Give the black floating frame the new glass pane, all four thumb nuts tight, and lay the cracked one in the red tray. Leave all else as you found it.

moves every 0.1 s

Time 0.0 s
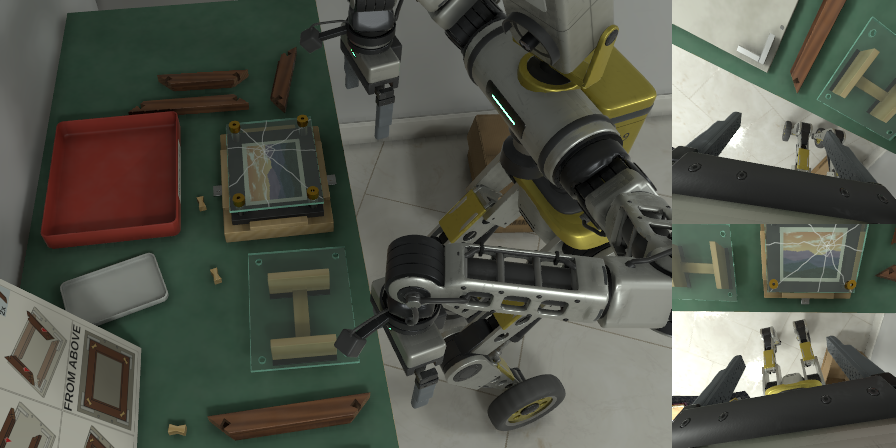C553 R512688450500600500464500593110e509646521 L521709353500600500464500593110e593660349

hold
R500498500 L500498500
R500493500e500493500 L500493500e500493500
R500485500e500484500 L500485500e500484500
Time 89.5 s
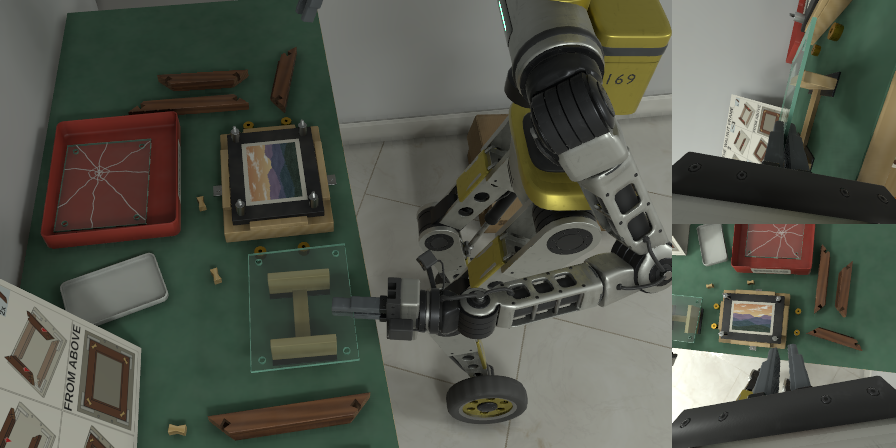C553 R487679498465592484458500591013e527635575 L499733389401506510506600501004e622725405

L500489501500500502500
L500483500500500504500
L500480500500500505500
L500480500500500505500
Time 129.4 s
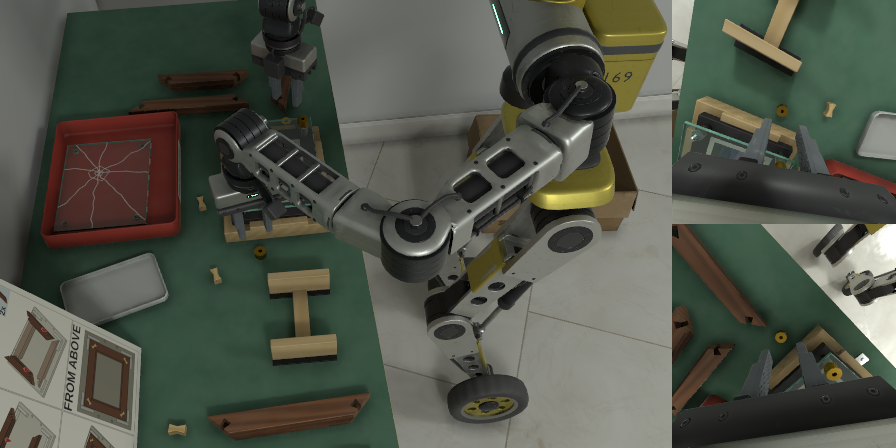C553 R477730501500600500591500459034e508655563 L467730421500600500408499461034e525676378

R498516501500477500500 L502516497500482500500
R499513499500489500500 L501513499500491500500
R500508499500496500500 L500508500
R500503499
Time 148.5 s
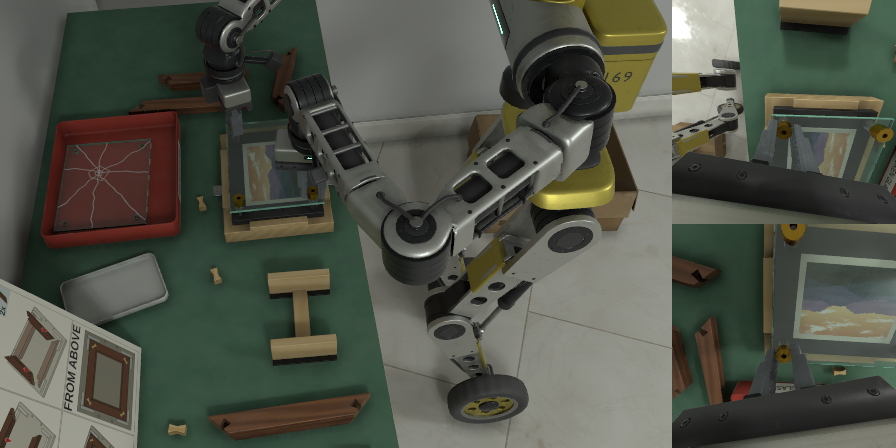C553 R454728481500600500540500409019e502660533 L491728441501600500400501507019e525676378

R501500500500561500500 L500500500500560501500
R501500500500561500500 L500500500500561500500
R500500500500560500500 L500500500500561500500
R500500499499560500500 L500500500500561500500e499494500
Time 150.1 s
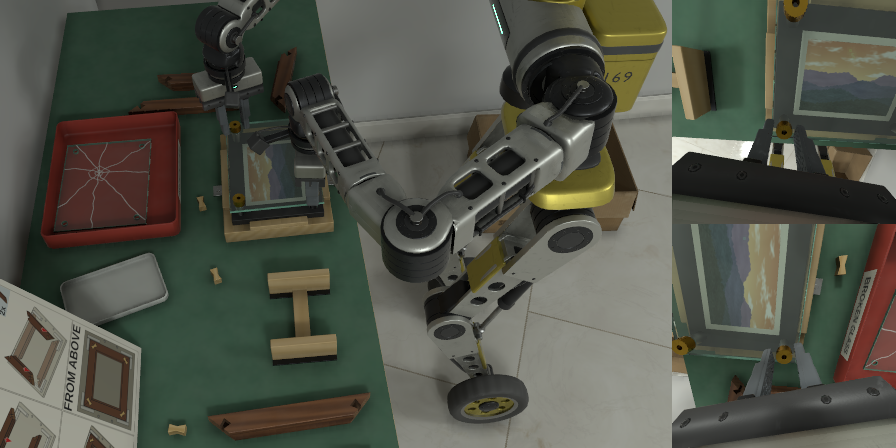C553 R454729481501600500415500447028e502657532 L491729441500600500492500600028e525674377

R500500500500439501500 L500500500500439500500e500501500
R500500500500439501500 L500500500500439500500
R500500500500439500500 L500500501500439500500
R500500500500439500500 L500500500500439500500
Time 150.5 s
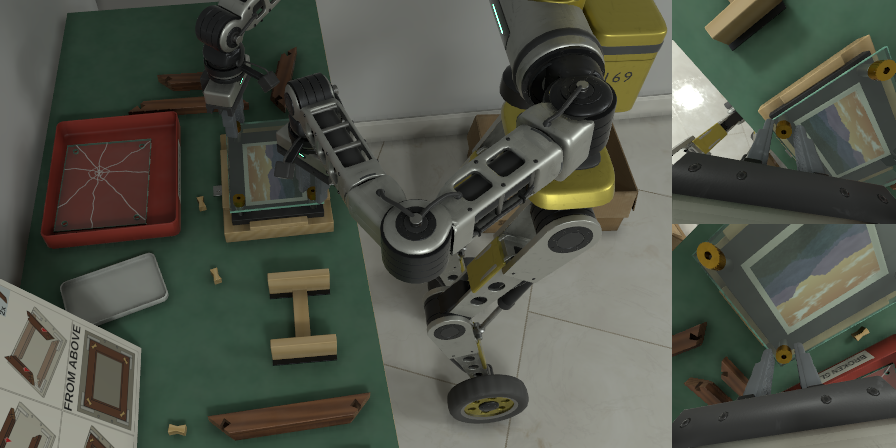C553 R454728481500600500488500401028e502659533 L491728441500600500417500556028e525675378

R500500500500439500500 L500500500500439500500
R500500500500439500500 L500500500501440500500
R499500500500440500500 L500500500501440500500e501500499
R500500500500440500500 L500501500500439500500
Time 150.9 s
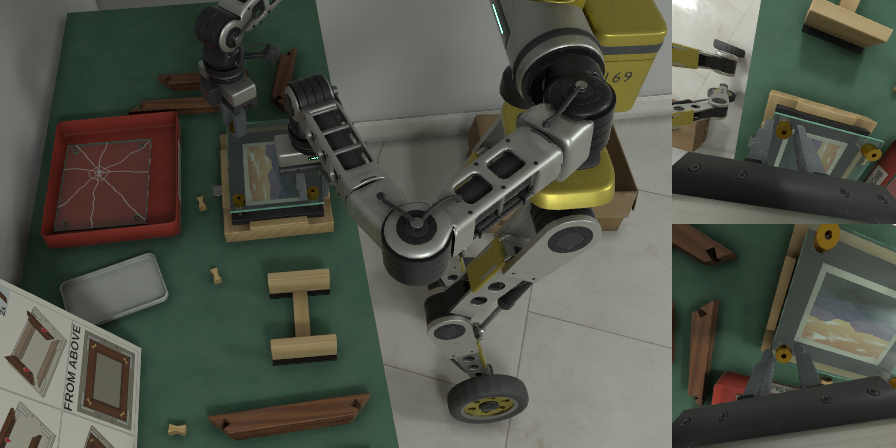C553 R454728481501600500562500421028e502661534 L491728441500600501402500482028e525676377

R500500500500439501500 L500500500500439500500
R500501500500439500500 L500500500500439500500
R500500500500439500500 L500500500500439500500
R500500500500439500500e500499500 L500500500500439500500
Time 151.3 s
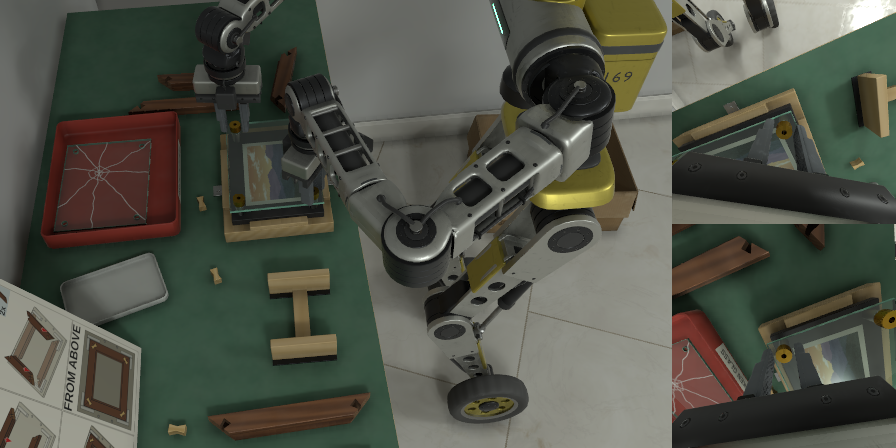C553 R454728481500600500600500510028e502663534 L491729441500600500463500407028e525678378

R500500500500440500500 L500500500500440500500
R500500500500440500500 L500500500500440500500
R500500500500439500500 L500500500500439500500
R500500500500439500500 L500500500500439500500e499501502
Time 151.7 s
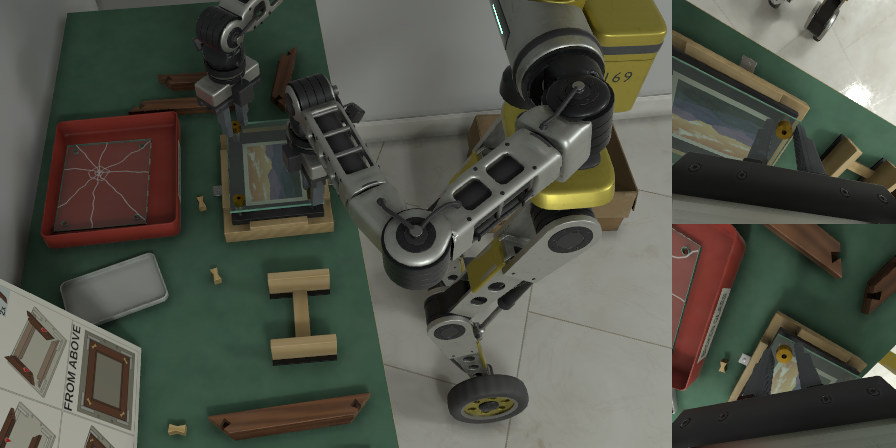C553 R454728481500600500564500577028e502663534 L491729441500600500539500408028e526680378

R500500500500439500500 L500500500500440500500
R500500500500440500500 L500500500500440500500
R500500500500440500500 L500500500500439500500
R500500500500443500472 L500500500500443500472
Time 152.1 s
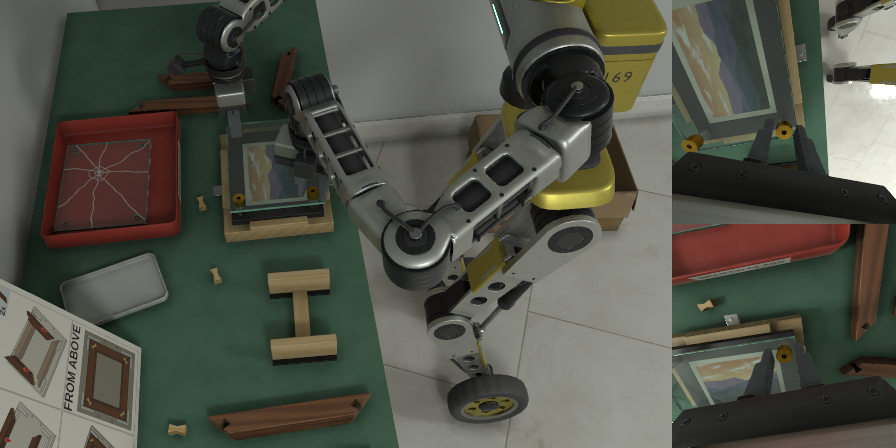C553 R454728481500600500470500596028e502664535 L491728441500600500598500483028e526681378

R500500500500464500500 L500500500500464500500
R500500500500486500500 L500500500500486500500
hold
hold
hold
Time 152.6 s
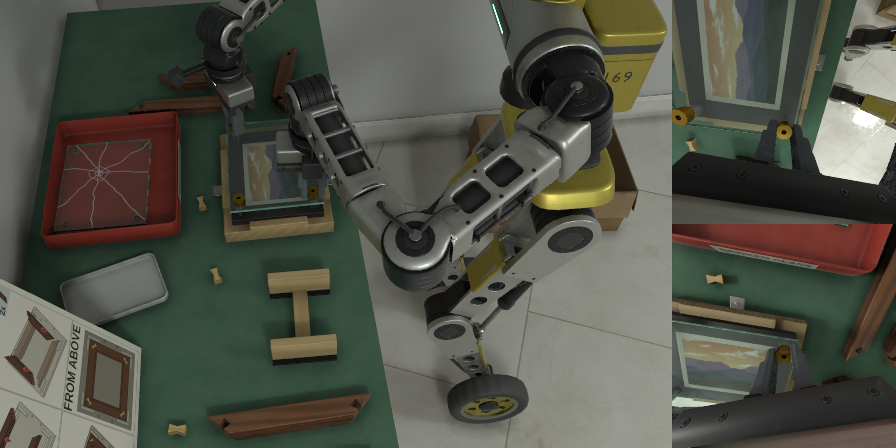C553 R454728481500600500450500587019e502665535 L491728441500600499600500505019e526682379

R500500500500525500500 L500500500500525500500
R500500500500550500500 L500500500500550500500
R500500500500560500500 L500500500500560500500
R500500500500561500500 L500500500500561500500
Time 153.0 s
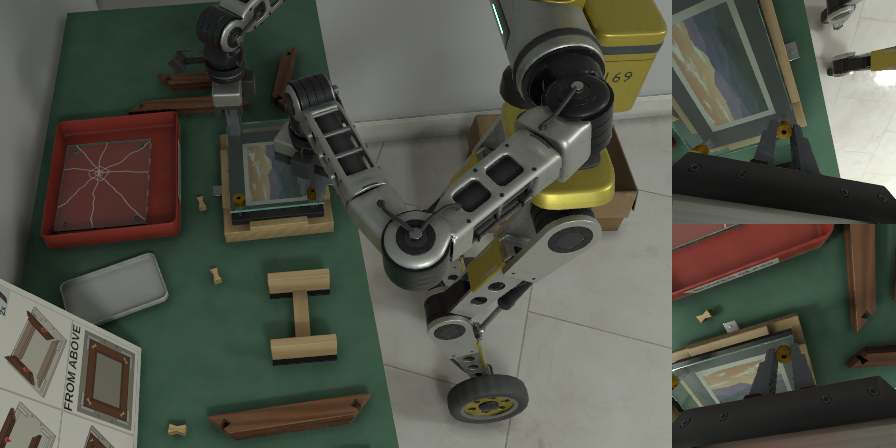C553 R454728481500600500505500600019e502664535 L491728441500600500586500450019e526681378

R500500500500561500500e500494498 L500500500500561500500
R500500500500561500500 L500500500500561500500
R500500500500560500500 L500500500500560500500
R500500500500560500500 L500500500500560500500
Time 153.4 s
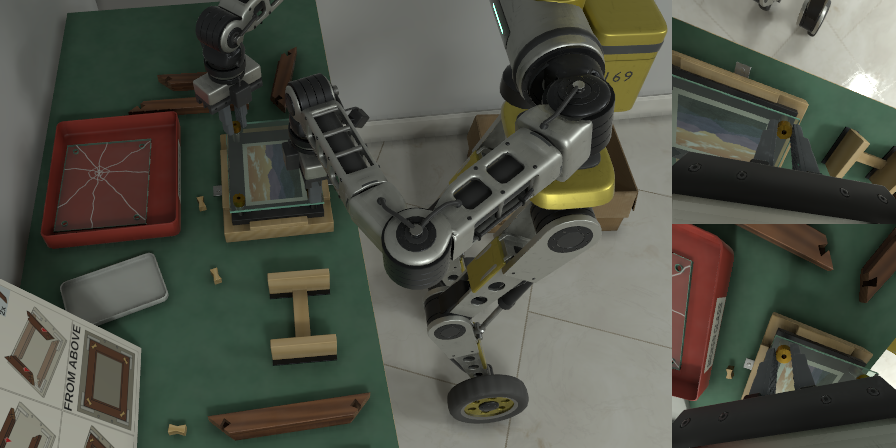C553 R454728481500600500581500559019e502663534 L491729441500600500515500401019e526679378

R500500500500561500500 L500500500500561500500
R500500500500561500500 L500500500500561500500e499493499
R500500500500561500500 L500500500500561500500
R500500500500561500500 L500500500500561500500
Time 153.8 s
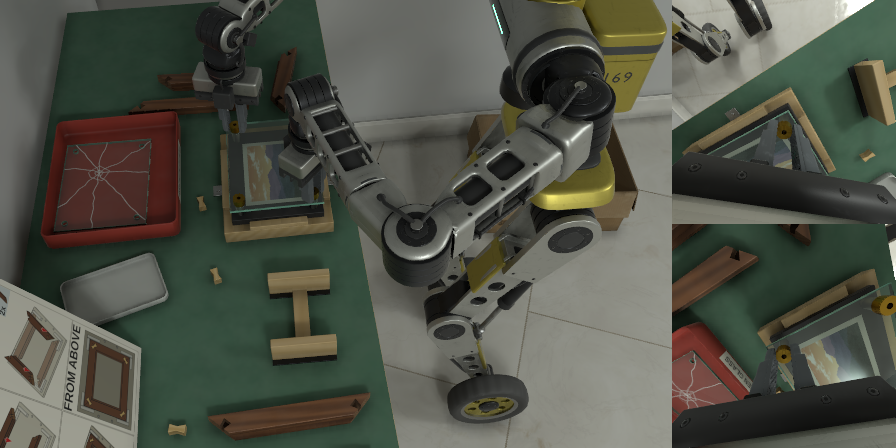C553 R454729481500600500597500474019e502662534 L491729441500600501432501426019e525677378

R500500499500561500500 L500500500500561500500
R500500499500561500500 L500500500500561501500
R500500500500561500500e501493499 L500500500500561501500
R500500500500560500500 L500500500500560500500
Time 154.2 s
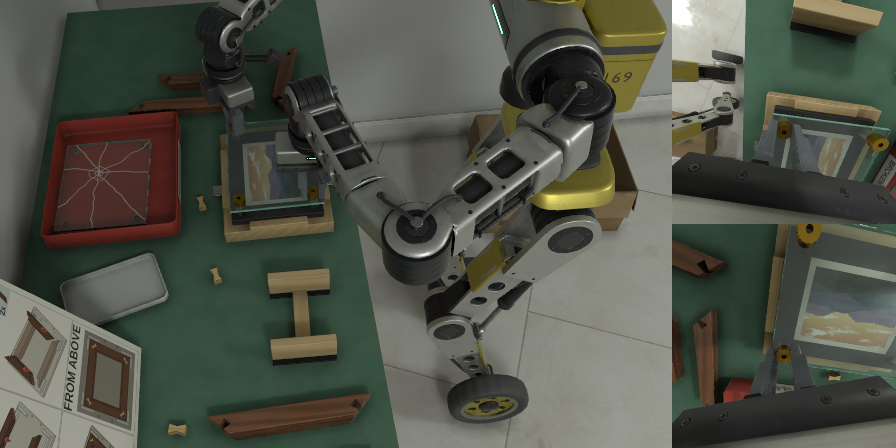C553 R454729481500600500550500413019e502660533 L491729441500600501400500495019e525676377

R500500500500560500500 L500500500500560500500
R500500499500561500500 L500500500500561501500
R500500499500561500500 L500500500500561501500
R500500500500561500500 L500500500500561500500
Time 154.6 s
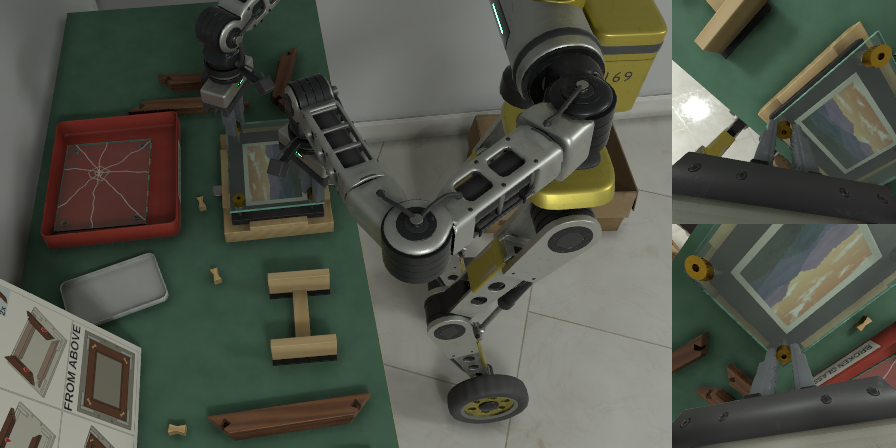C553 R454729481500600500464500407019e502659533 L491729441500600500433500574019e525675377

R500500500500561500500 L500500500500561500500
R500500500500562500500 L500500500500562500500
R500500500500562500500 L500500500500562501500e500494499
R500500500500557500514 L500500500500558500514
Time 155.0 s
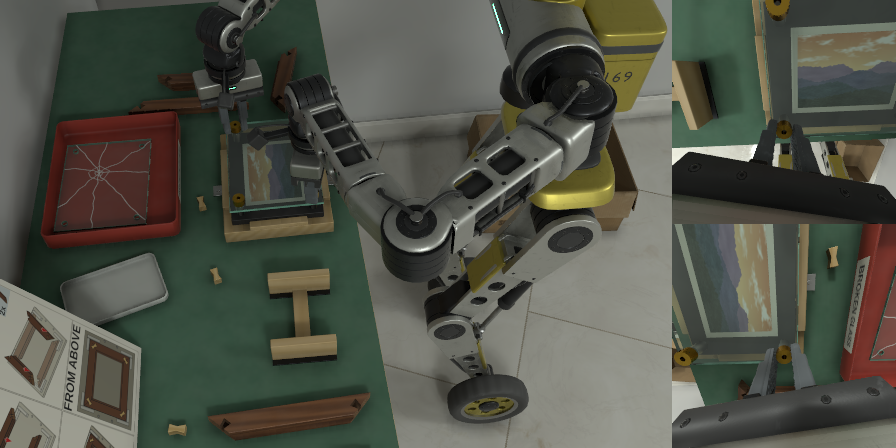C553 R454729481500600500405500468020e502657532 L491729441500600500515500599020e525674377

R500500500500537500500 L500500500500537500500
R500500500500515500500
L500500500500503500500
hold
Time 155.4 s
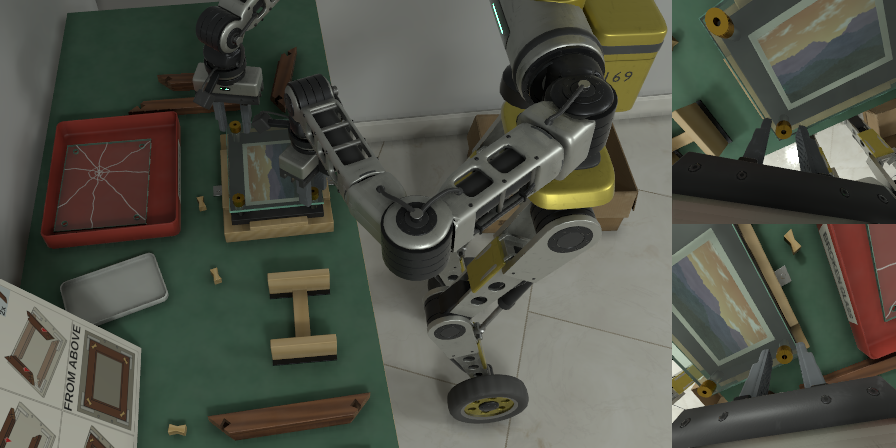C553 R454729481500600500401500512034e502656532 L491729441500600500556500583034e525673377

hold
R500493500 L500493500
R500485500 L500485500500499500500
R504477502500498500500 L502475500500496500500
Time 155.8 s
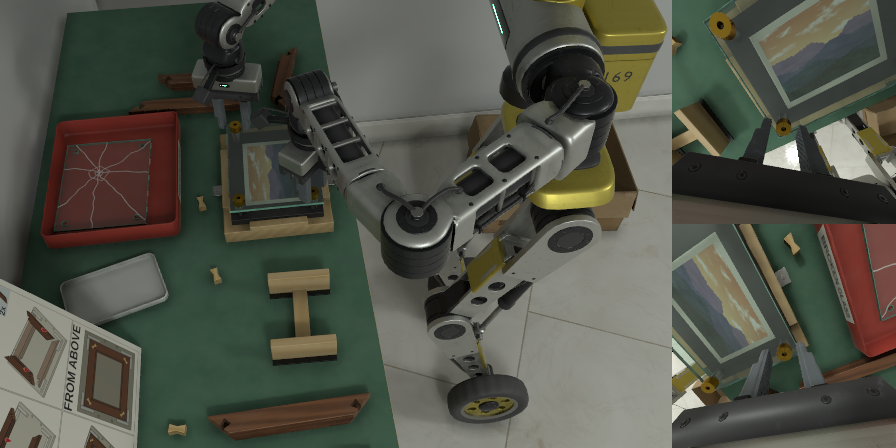C553 R454727481500600500401500512034e503655532 L491727441501600500556500583034e525672377

R510473505500495500517 L506467499499491500516
R523471510500489500500e507472524 L513458497499480500500
R536471516500483500500 L520452496500469500500
R545470521500479500500 L522453496500466500500
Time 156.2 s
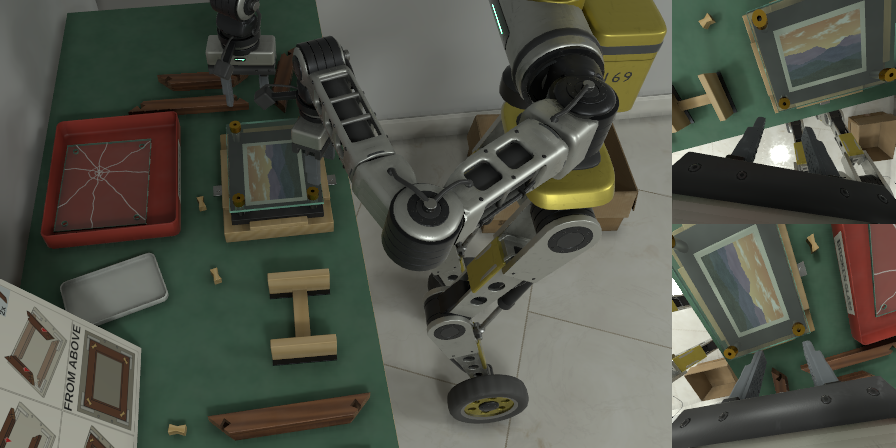C553 R464714485499600500400499497051e506644542 L496709440500600500531500595050e526664375

R549468523500477499500 L520459497500469500500
R550468523500476499500 L513473498500480500500
R548470521500477499500 L506487499500490499500
R537476516500482499500
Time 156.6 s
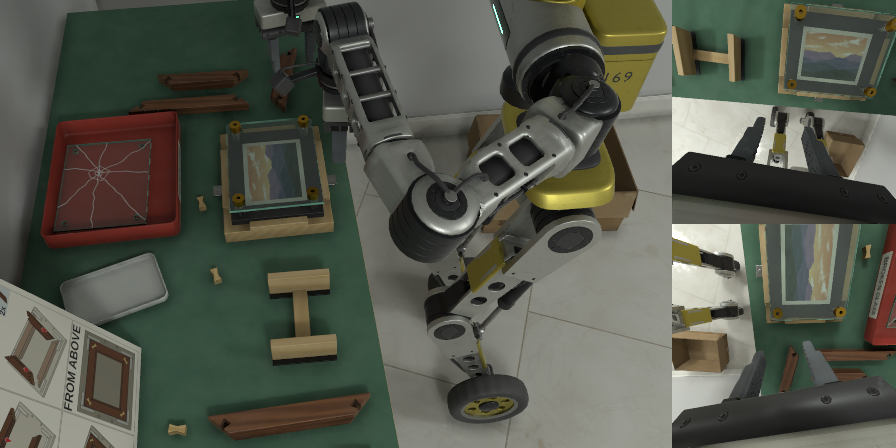C553 R482702493499600499405499467051e514634560 L502697439500600500501500600050e528658374

R525484511501488499500
R513492506501494499500
hold
L500500500
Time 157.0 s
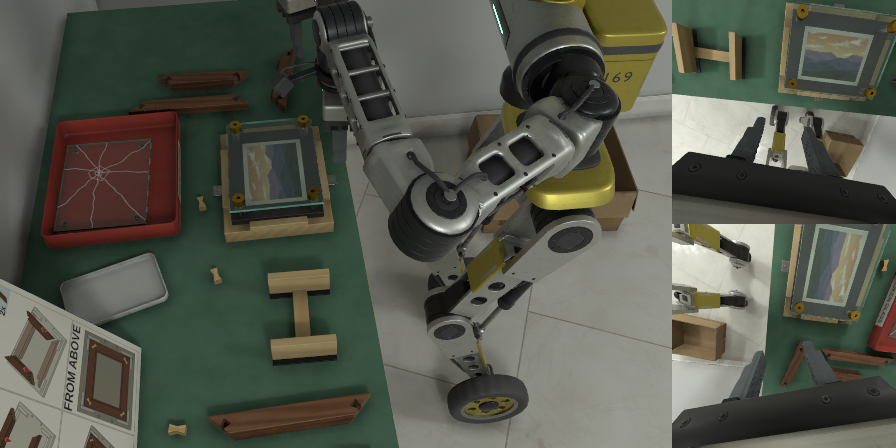C553 R491696497500600500411500454051e517632564 L502696439501600500499500600050e528658374

hold
hold
hold
hold
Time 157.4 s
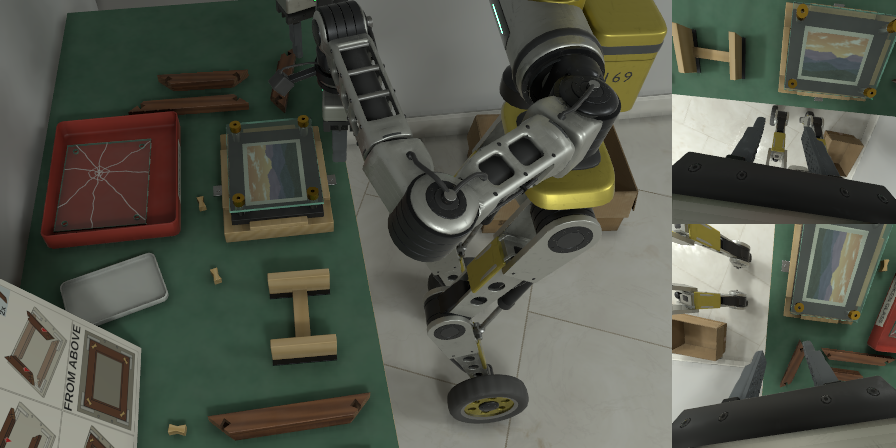C553 R491696497500600500411500454051e517632564 L502696439501600500500500600050e528658374

hold
hold
hold
hold
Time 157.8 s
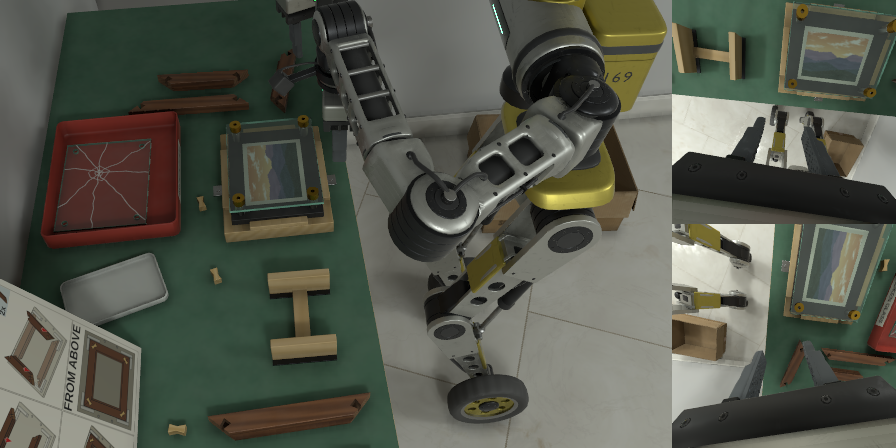C553 R491696497500600500411500454051e517632564 L502696439501600500500500600050e528658374

done
